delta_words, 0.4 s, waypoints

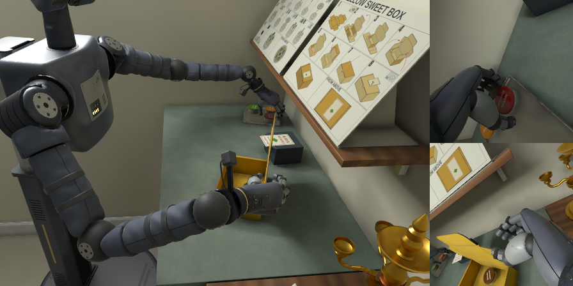R 149 493 634, 17 31 93, 98 1 -19, 24, tips 15 27 125, 21 66 125, 4 66 125, -12 67 121, -28 69 109. L 281 680 1347, 16 97 21, -88 5 47, 70, tips 15 -4 124, 21 -89 125, 4 -89 125, -13 -90 122, -27 -88 109. Base. Camera 717, 2 53 85, 100 -4 0

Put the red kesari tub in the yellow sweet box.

R down 1 near 1 open 1t500500500i500501500m500500500r500500500l500500500 L left 1 down 11 tipaway 0 close 1t499500500i500500500m500499500r500500500l499497499 B500500500
